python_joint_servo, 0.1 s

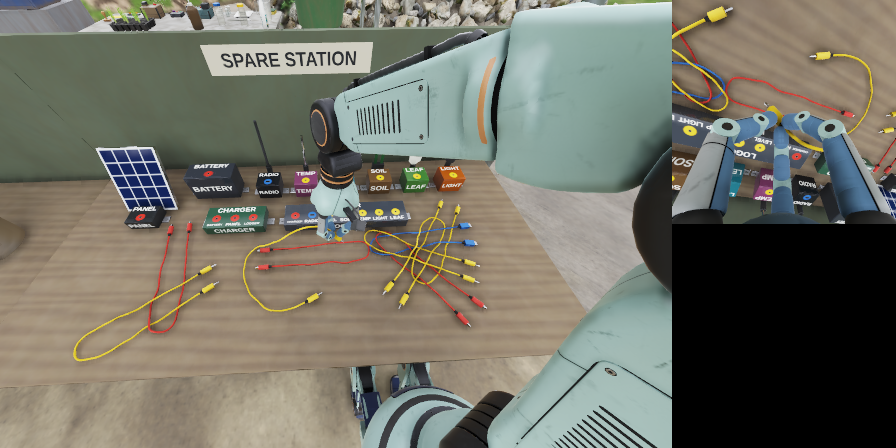R joints -27 4 106 1 62 -57, 347 200 149, -9 7 -99, 12 99 6, 7, tips 0 -18 147, 8 1 143, -9 1 144. Torso joints 141. Base. Head -3 54. Camera 57 206 581, 58 -3 -81, -5 -100 0
arm.servo_j([-0.475, 0.065, 1.856, 0.011, 1.090, -0.990])
arm.gripper.move(0.007)
arm.move_thumb(0.000, -0.018, 0.147)
arm.move_index(0.008, 0.001, 0.143)
arm.move_middle(-0.009, 0.001, 0.144)
torso.move(0.141)
base.move(0.000, 0.000, 0.000)
head.move(-0.050, 0.949)

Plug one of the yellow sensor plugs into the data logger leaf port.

arm.servo_j([-0.280, -0.013, 1.934, 0.248, 0.983, -1.150])
arm.gripper.move(0.000)
arm.move_index(-0.004, 0.000, 0.138)
arm.move_middle(0.003, 0.000, 0.138)
head.move(-0.052, 0.947)
